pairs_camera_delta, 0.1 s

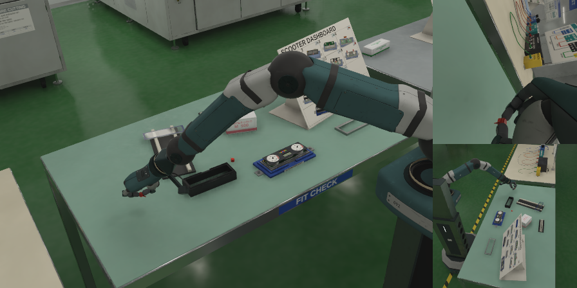R -218 144 1292, -11 46 88, -96 16 -21, 1, tips 18 34 106, 18 57 108, 6 43 68. Base. Camera 871, -7 -83 -56

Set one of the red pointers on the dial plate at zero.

position x=+43 y=-27 z=+6 rotation rx=+0.2 ry=+2.4 rz=+1.6 grip=-1 thumb thumb_x=+0 thumb_y=+1 thumb_z=-1 index index_x=+0 index_y=-2 index_z=-1 middle middle_x=+0 middle_y=+0 middle_z=+0 | base forward=+0 left=+0 turn_left=+0.0
